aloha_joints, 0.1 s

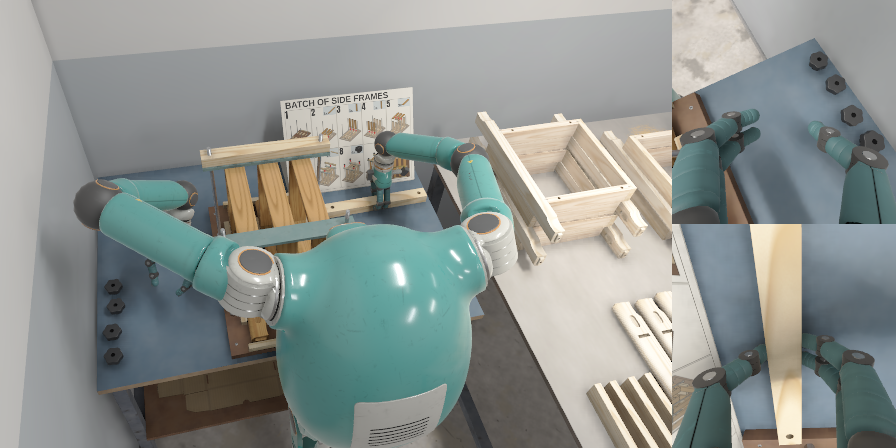R joints 78 39 -92 56 95 -63 -149, 562 -223 31, 0 0 -100, -100 -2 0, 30, tips 0 -24 145, 12 23 146, -12 24 147. L joints 90 75 -113 105 99 -83 -79, 296 414 131, -48 29 -83, 51 86 0, 53, tips 0 36 145, 12 -35 146, -12 -34 147. Torso joints 485. Base. Camera -586 288 1360, 62 -21 -76, -24 -97 7
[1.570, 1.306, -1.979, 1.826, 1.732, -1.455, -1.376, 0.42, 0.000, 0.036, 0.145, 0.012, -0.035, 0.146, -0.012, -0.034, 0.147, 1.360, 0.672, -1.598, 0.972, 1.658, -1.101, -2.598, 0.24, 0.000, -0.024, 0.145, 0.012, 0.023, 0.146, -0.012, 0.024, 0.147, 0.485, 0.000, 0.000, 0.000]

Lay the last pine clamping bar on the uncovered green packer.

[1.569, 1.306, -1.980, 1.825, 1.732, -1.455, -1.376, 0.42, 0.000, 0.036, 0.145, 0.012, -0.035, 0.146, -0.012, -0.035, 0.147, 1.402, 0.727, -1.581, 1.055, 1.657, -1.145, -2.562, 0.12, 0.000, 0.000, 0.135, 0.012, 0.006, 0.141, -0.012, 0.004, 0.140, 0.486, 0.000, 0.000, 0.000]
